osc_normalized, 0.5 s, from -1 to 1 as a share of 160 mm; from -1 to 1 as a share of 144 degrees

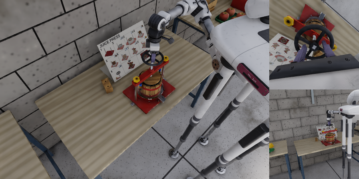R 444 332 1065, 0 0 -100, -91 42 0, 52. Base. Camera -228 721 1806, 54 -22 -81, -38 -93 0

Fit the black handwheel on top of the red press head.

[-0.074, -0.125, 0.312, 0.000, 0.000, 0.000, 0.05, 0.000, 0.000, 0.000]
